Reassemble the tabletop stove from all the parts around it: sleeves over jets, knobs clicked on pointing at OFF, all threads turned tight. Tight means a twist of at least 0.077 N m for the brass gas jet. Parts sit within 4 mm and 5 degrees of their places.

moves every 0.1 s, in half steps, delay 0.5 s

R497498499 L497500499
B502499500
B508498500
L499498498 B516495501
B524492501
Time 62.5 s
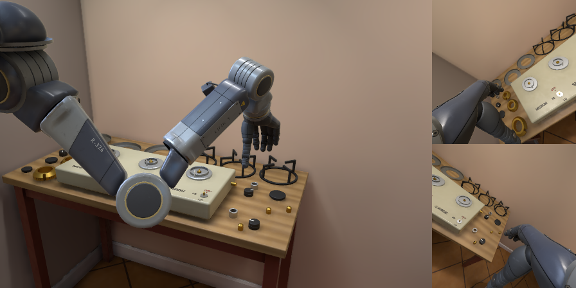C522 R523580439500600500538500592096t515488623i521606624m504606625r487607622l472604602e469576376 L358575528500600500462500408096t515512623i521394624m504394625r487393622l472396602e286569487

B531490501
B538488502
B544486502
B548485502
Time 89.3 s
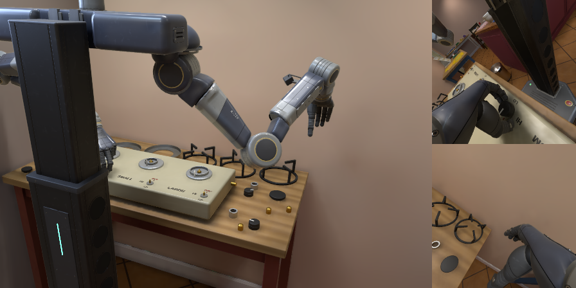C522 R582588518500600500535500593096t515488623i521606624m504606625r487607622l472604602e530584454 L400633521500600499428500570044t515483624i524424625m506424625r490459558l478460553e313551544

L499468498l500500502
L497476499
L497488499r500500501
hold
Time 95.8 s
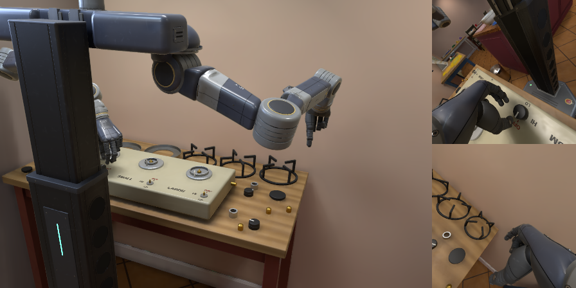C522 R579598514500600500519500598054t515499624i515593625m506543575r490540566l478538560e533556426 L404624525498600501433498574031t515476624i524431626m506430625r490459566l478461559e317549551

R476564466500462500500t500509500i500495500e491524505 L459494588503516503500t501493498i500504499m500504499r500499498l500500499
R477562468500462500500t500504500i500498500e492522507 L457494589505516502500t500499500i500501500m500501500r500500501l500500501
R477564468500462500500t500509498i501488497m500500499r500500499l501501498e495520510 L456496587505516502500t500503501i500498501m500499501
R478564470500462500500t500502500i500497500m500501500r500500499l501501499e499518513 L456496585505516502500t499506502
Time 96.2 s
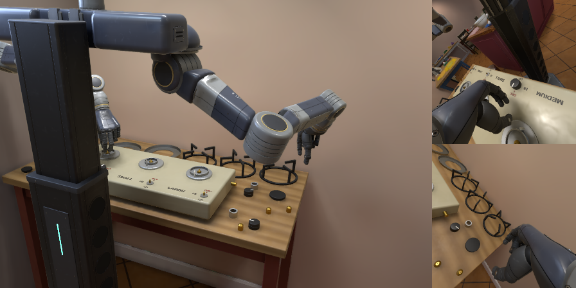C522 R574612507500600500490500600033t515513624i515579625m506543575r490540566l478538560e529563425 L396622545497600504442495581019t515469623i523436625m506434624r490460565l479461558e316543550

R481564473500464500500t501510498i501490498m500500499e502516516 L454494586505516502500i500498500
R484556480499468498500t502522493i503481493m500500497r500500497l500500498 L451494585503514503500
R489544487499474498500t500499501i500503501m500500501r500500501l500500501 L451496585505514502500
R495524491500486500500t499492502m500500501r500500501 L448496584505516502500e524496525
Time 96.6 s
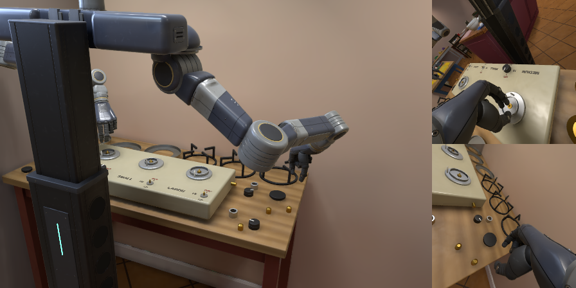C522 R569626500500600500463500593021t515522625i515572626m506543575r490540566l478538560e526569426 L388621565496600507452492587014t516466623i523438625m506437624r490460565l479461559e317541552

Ri498515504 L446494583505516502500e527494526
L443494580505514502500e526494524
L442494578504514500500e529500525
R499498498500500500500 L441494576505516502500e535502530
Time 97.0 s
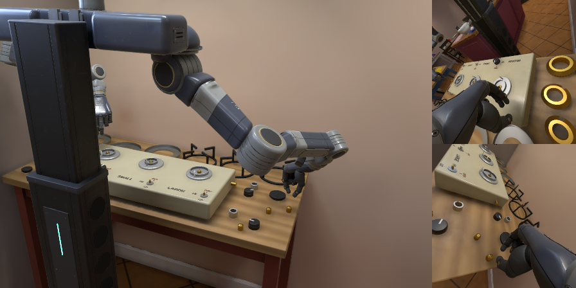C522 R566639495500600500440500580000t516538621i517554621m506543572r490540564l479539558e526573429 L378620584496599510462490592021t515471624i523435625m506435626r490460566l479461560e321540556

L444492573505516502500e539500530
L453496556504514500500e532502522
L466498539504510500500e527500520
L482498520e514502510
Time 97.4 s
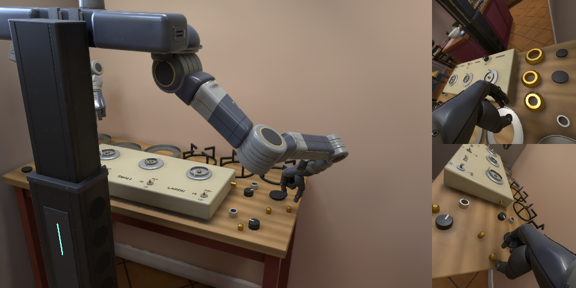C522 R565641495500600500437500578016t515525624i516568625m506543574r490540566l479539560e527573430 L368619601497599513471487595021t515471624i523435625m506435626r490460566l479461560e326539562

hold
hold
hold
hold
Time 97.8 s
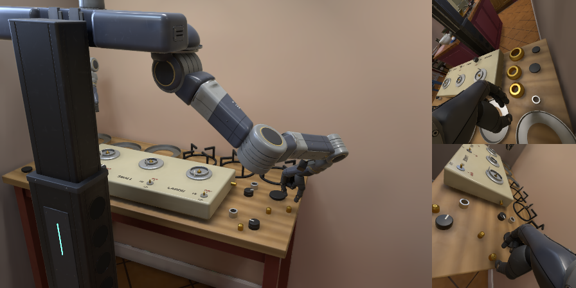C522 R565641495500600500437500578016t515525624i516569625m506543574r490540566l479539560e527573431 L355618617498599516483484597021t515471624i523435625m506435626r490460566l479461560e333540567

hold
R498512501t500504500i500498500
R499522503499498498500t501513497i501489497m500500498r500500498l500500498
R498526501t500505499i500497499m500501500r500500499l500500499
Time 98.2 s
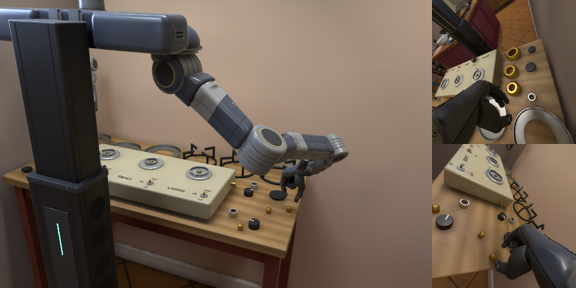C522 R565641495500600500437500578016t515525624i516569625m506543574r490540566l479539560e527574430 L354617619498599517484483597021t515471624i523435625m506435626r490460566l479461560e335540568

R499526498t501512497i501488497m500500498r500500498l500500498
R499526498t500494502i499505502m500500501r500500501l500500501
R500524500m500500501
R498520501t499491502
R499516498
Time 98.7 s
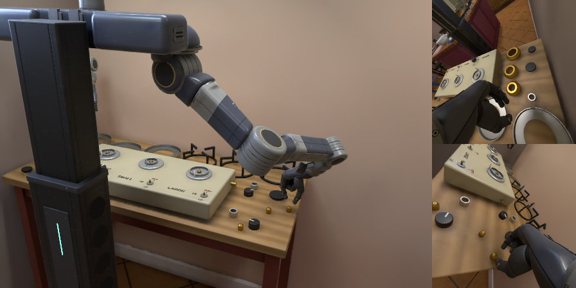C522 R565643495500600500437500578011t515529624i516566625m506543574r490540566l479539560e527575431 L354617619498599517484483597021t515471624i523435625m506435626r490460566l479461560e335540568

R499508498l501500500
hold
hold
hold
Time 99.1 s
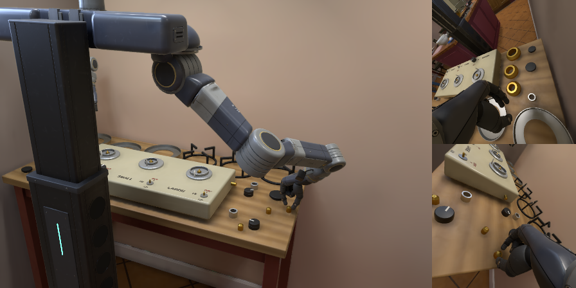C522 R565650495500600500437500577010t516529624i515565625m506544574r490540566l478539559e527577433 L354617619498599517484483597021t515471624i523435625m506435626r490460566l479461560e335540568

hold
hold
R499498496
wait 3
Rt500506500i500495500
hold
